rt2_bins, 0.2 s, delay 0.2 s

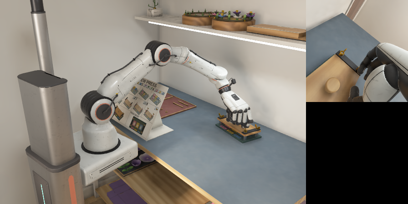R 710 -323 65, 0 -5 -100, -20 -98 5, 21, tips 24 37 155, 24 97 157, 9 62 105, -14 57 94, -30 55 85. Base. Camera -638 -951 799, 68 62 -38, 67 -74 -1

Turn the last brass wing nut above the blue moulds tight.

0 127 116 127 128 128 128 217 128 128 128 128 128 128 128 128 128 128 128 128 128 128 128 128 128 128
